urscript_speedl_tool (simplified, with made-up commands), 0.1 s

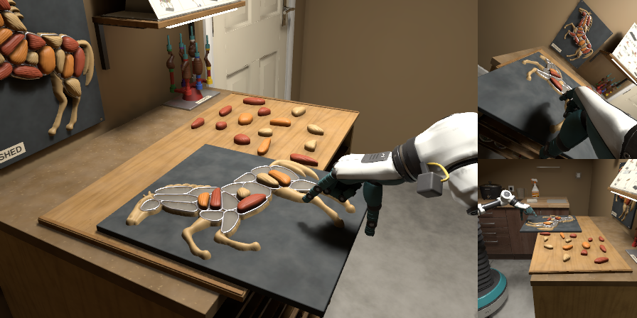R 164 408 558, -23 96 13, -85 -26 46, 71, tips 15 -12 123, 15 105 124, 7 44 75, -10 40 66, -21 39 60. Base. Camera 471, -1 47 88, 100 1 0

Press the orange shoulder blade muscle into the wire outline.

speedl(in_tool([-0.006, -0.011, 0.069, 0.00, 0.00, 0.00]), a=5)
rq_move(66)
set_thumb([0.000, 0.000, 0.000])
set_index([0.000, 0.000, 0.000])
set_middle([0.000, 0.000, 0.000])
set_ring([0.000, 0.000, 0.000])
set_little([0.000, 0.000, 0.000])
set_base([0.000, 0.000, 0.00])
